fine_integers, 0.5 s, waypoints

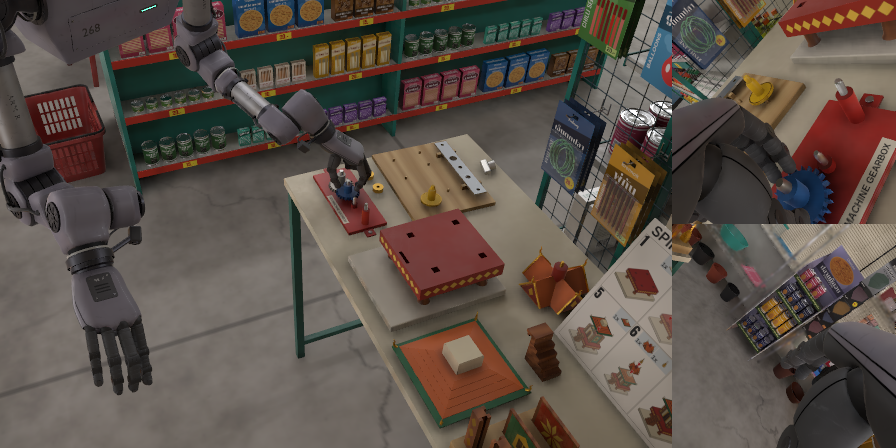R 516 -362 267, 18 -28 -94, 96 -16 23, 96, tips 15 -12 123, 26 105 124, 5 106 125, -16 106 122, -40 102 103. L 314 374 49, 3 0 -100, -82 -57 -2, 32, tips 15 -24 124, 23 -70 125, 5 -71 125, -11 -40 66, -27 -37 59. Base. Camera 1129 -597 1065, -49 56 -67, 75 67 1
51634,-36235,26736,21625,17875,-548,9600,1503,-1206,12306,2592,10543,12444,500,10634,12532,-1610,10619,12174,-3972,10202,10318,31424,37445,4930,-27758,14440,-440,3183,1537,-2360,12435,2257,-7024,12514,500,-7061,12532,-1132,-4030,6599,-2700,-3737,5924,0,0,0

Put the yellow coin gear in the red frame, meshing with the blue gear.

51645,-36254,26718,21624,17874,-547,9600,1499,-1201,12307,2591,10539,12445,500,10631,12533,-1610,10615,12175,-3972,10200,10320,31981,37880,9337,-27798,14288,-320,3216,1550,-2433,12437,2255,-7053,12516,500,-7083,12545,-1134,-4030,6612,-2701,-3736,5934,6,-5,0
